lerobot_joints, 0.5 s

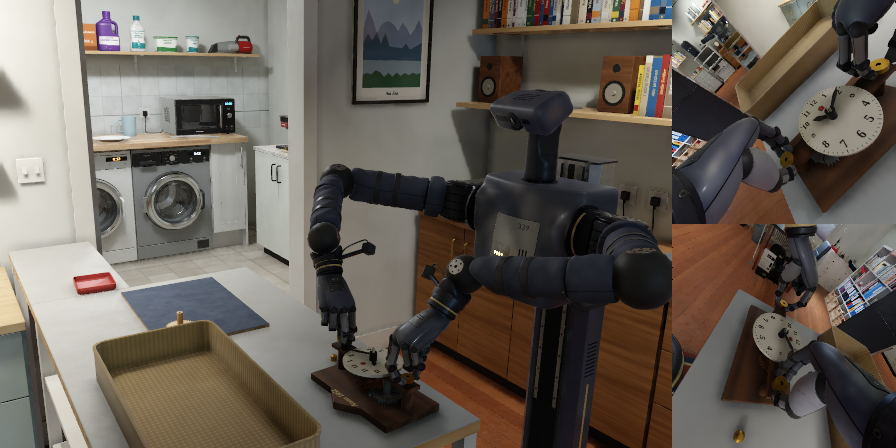R joints 101 45 -110 102 112 -42 -27, 519 -106 91, -1 0 -100, 29 96 0, 18, tips 15 30 124, 24 63 126, 6 62 125, -10 43 56, -22 42 51. L joints 98 41 -106 121 53 -67 80, 508 100 92, 0 0 -100, -98 19 0, 18, tips 15 -31 124, 24 -63 125, 6 -64 126, -10 -43 56, -22 -42 51. Torso joints 635. Base. Camera 1219 914 666, -54 -81 -25, -83 55 1
{"right_j1.pos": 100.7, "right_j2.pos": 44.9, "right_j3.pos": -110.3, "right_j4.pos": 101.6, "right_j5.pos": 111.6, "right_j6.pos": -42.1, "right_j7.pos": -27.1, "right_grip.pos": 19, "right_thumb_x.pos": 15.1, "right_thumb_y.pos": 29.6, "right_thumb_z.pos": 123.8, "right_index_x.pos": 23.6, "right_index_y.pos": 63.1, "right_index_z.pos": 125.7, "right_middle_x.pos": 6.2, "right_middle_y.pos": 62.2, "right_middle_z.pos": 124.5, "right_ring_x.pos": -9.8, "right_ring_y.pos": 42.5, "right_ring_z.pos": 56.0, "right_little_x.pos": -22.1, "right_little_y.pos": 41.6, "right_little_z.pos": 50.8, "left_j1.pos": 98.5, "left_j2.pos": 41.1, "left_j3.pos": -106.1, "left_j4.pos": 120.7, "left_j5.pos": 52.9, "left_j6.pos": -67.0, "left_j7.pos": 79.6, "left_grip.pos": 18, "left_thumb_x.pos": 15.5, "left_thumb_y.pos": -30.9, "left_thumb_z.pos": 124.4, "left_index_x.pos": 24.1, "left_index_y.pos": -62.8, "left_index_z.pos": 125.3, "left_middle_x.pos": 6.3, "left_middle_y.pos": -63.9, "left_middle_z.pos": 125.6, "left_ring_x.pos": -10.0, "left_ring_y.pos": -43.3, "left_ring_z.pos": 55.8, "left_little_x.pos": -21.8, "left_little_y.pos": -41.6, "left_little_z.pos": 50.9, "t1.pos": 635.4, "forward.pos": 0.0, "left.pos": 0.0, "turn_left.pos": 0.0}

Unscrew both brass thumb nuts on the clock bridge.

{"right_j1.pos": 90.8, "right_j2.pos": 30.8, "right_j3.pos": -97.5, "right_j4.pos": 75.5, "right_j5.pos": 129.6, "right_j6.pos": -82.0, "right_j7.pos": -90.3, "right_grip.pos": 4, "right_thumb_x.pos": 16.1, "right_thumb_y.pos": 39.5, "right_thumb_z.pos": 121.4, "right_index_x.pos": 22.6, "right_index_y.pos": 56.4, "right_index_z.pos": 123.8, "right_middle_x.pos": 6.1, "right_middle_y.pos": 58.6, "right_middle_z.pos": 123.7, "right_ring_x.pos": -10.0, "right_ring_y.pos": 42.0, "right_ring_z.pos": 56.5, "right_little_x.pos": -21.6, "right_little_y.pos": 41.2, "right_little_z.pos": 51.2, "left_j1.pos": 98.5, "left_j2.pos": 22.8, "left_j3.pos": -105.5, "left_j4.pos": 109.4, "left_j5.pos": 65.8, "left_j6.pos": -100.8, "left_j7.pos": 131.9, "left_grip.pos": 3, "left_thumb_x.pos": 16.6, "left_thumb_y.pos": -42.0, "left_thumb_z.pos": 121.3, "left_index_x.pos": 22.8, "left_index_y.pos": -57.3, "left_index_z.pos": 123.9, "left_middle_x.pos": 6.2, "left_middle_y.pos": -57.9, "left_middle_z.pos": 123.3, "left_ring_x.pos": -10.3, "left_ring_y.pos": -42.8, "left_ring_z.pos": 56.0, "left_little_x.pos": -21.1, "left_little_y.pos": -40.8, "left_little_z.pos": 51.6, "t1.pos": 635.3, "forward.pos": 0.0, "left.pos": 0.0, "turn_left.pos": 0.0}
